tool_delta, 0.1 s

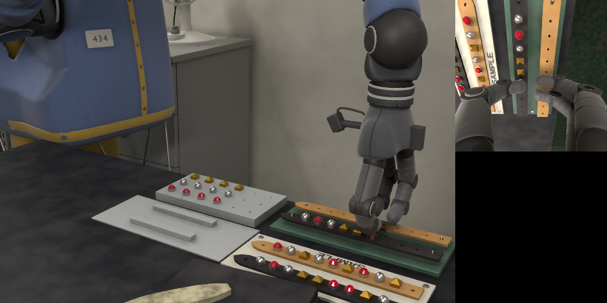R 217 362 733, 0 100 -1, 59 1 81, 16, tips 0 -21 161, 15 17 160, -15 16 160. Base. Camera 396, 0 32 95, 100 0 0

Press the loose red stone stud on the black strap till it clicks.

R511499491500500499507t500493506i500500500m500500500 B500500500
